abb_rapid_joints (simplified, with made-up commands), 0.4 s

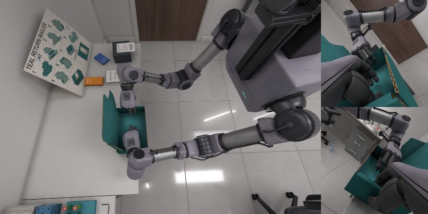R joints 29 -7 94 36 -108 -61, 540 -108 841, 2 7 -100, 17 98 8, 5, tips 15 38 122, 21 58 124, 5 59 124, -12 43 55, -28 40 51. L joints 32 -5 77 59 -98 -73, 558 30 822, 1 -43 -90, 1 90 -43, 24, tips 17 -30 122, 22 -69 126, 5 -70 125, -11 -40 66, -27 -38 60. Torso joints 382. Base. Camera 504 262 1667, -13 -39 -91, -97 25 3
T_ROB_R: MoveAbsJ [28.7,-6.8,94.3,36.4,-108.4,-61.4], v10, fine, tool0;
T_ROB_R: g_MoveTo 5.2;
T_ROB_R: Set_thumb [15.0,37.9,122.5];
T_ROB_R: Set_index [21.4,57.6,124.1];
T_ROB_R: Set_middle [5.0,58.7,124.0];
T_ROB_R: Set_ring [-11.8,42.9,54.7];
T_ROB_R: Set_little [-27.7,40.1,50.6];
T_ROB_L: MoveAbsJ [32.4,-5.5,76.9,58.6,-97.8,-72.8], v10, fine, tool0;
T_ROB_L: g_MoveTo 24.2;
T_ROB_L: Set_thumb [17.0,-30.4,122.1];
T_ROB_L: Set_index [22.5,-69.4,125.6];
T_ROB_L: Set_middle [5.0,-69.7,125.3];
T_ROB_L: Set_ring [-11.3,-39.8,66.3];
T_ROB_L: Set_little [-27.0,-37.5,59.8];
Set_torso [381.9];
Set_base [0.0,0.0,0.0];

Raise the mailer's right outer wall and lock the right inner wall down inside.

T_ROB_R: MoveAbsJ [27.4,-7.2,93.0,35.5,-106.9,-62.9], v30, fine, tool0;
T_ROB_R: g_MoveTo 0.0;
T_ROB_R: Set_thumb [15.2,46.7,119.9];
T_ROB_R: Set_index [21.4,54.2,123.1];
T_ROB_R: Set_middle [5.0,55.5,122.9];
T_ROB_R: Set_ring [-11.8,42.8,55.1];
T_ROB_R: Set_little [-27.7,40.2,50.6];
T_ROB_L: MoveAbsJ [30.7,-5.3,76.2,58.8,-97.1,-74.1], v40, fine, tool0;
T_ROB_L: g_MoveTo 60.5;
T_ROB_L: Set_thumb [15.1,5.8,123.9];
T_ROB_L: Set_index [22.5,-68.7,125.6];
T_ROB_L: Set_middle [5.0,-69.7,125.4];
T_ROB_L: Set_ring [-11.3,-39.8,66.4];
Set_torso [379.8];
Set_base [0.1,0.0,0.0];
